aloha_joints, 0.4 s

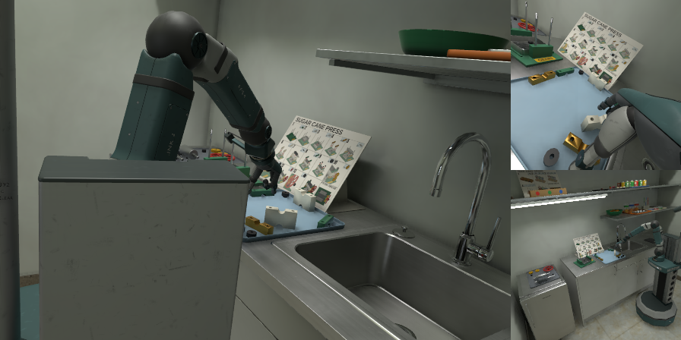R joints 50 8 117 16 22, 416 -386 1018, 23 9 -97, 38 -93 0, 72, tips 15 -13 123, 15 106 124, 6 44 74. Torso joints 571. Base. Camera -606 78 1371, 89 -38 -25, -36 -92 12
[0.874, 0.136, 2.037, 0.280, 0.391, 0.75, 0.015, -0.013, 0.123, 0.015, 0.106, 0.124, 0.006, 0.044, 0.074, 0.571, 0.000, 0.000, 0.000]

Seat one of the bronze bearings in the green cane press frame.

[0.872, 0.139, 2.036, 0.279, 0.393, 0.75, 0.015, -0.013, 0.123, 0.015, 0.105, 0.124, 0.006, 0.044, 0.075, 0.571, -0.024, 0.000, -0.025]
